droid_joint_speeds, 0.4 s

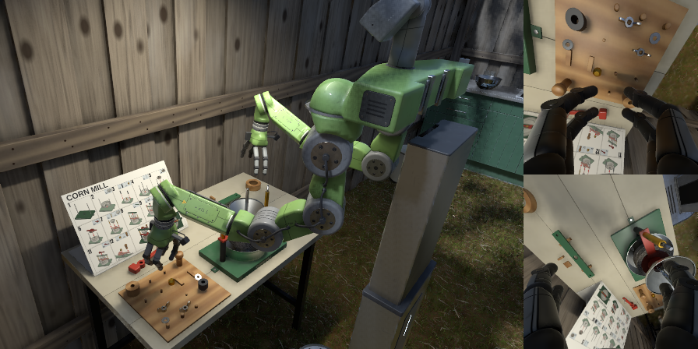R joints -8 3 76 35 130 143 -18, 565 -98 292, 5 12 -99, -88 47 1, 126, tips 18 -82 142, 18 82 142, -18 82 142, -18 -82 142. L joints 26 -6 49 61 42 -118 -61, 502 395 132, 13 3 -99, -26 97 0, 36, tips 18 26 146, 18 -26 146, -18 -26 147, -18 26 146. Torso joints 812. Base. Camera -294 911 932, 56 -69 -46, -75 -65 7

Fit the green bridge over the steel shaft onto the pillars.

[0.07, 0.21, -0.57, -0.17, 0.37, -0.71, -0.29, 0.00, 0.000, 0.000, 0.000, 0.000, 0.000, 0.000, 0.000, 0.000, 0.000, 0.000, 0.000, 0.000, 0.00, -0.01, 0.01, -0.02, -0.01, 0.02, -0.01, 0.71, 0.000, 0.000, 0.000, 0.000, 0.000, 0.000, 0.000, 0.000, 0.000, 0.000, 0.000, 0.000, 0.004, 0.000, 0.000, 0.000]
